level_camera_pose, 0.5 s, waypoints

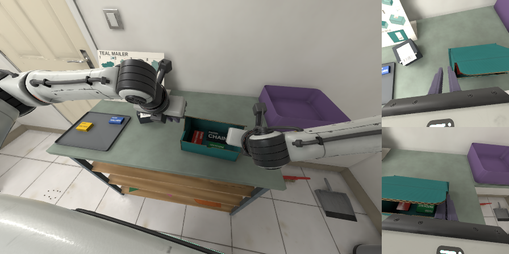R 195 387 320, 18 68 71, 96 2 -26, 2. L -62 330 350, 13 84 53, 98 -2 -21, 16. Base. Head 14 47. Camera 512, 0 73 68, 100 0 0
R549597330518568571596502474002 L485582338513584553598498479016 B500500500 E500500

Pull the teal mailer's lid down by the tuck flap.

R549597330518568571596502473000 L500567336520589541596490474016
